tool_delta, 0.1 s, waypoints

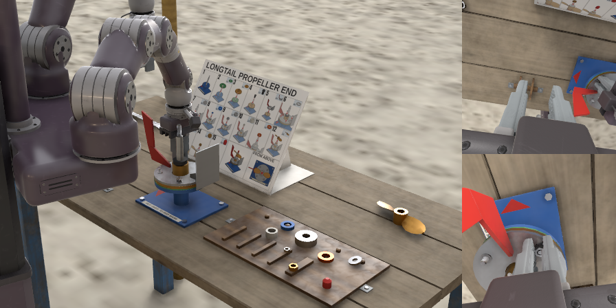R -139 838 1794, 0 100 0, 73 0 68, 12. L -243 638 1974, 0 100 0, 71 0 -71, 30. Base. Camera 945, 0 42 91, 100 0 0

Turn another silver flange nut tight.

R498504500500500584488 L500500500500501500500 B500499500
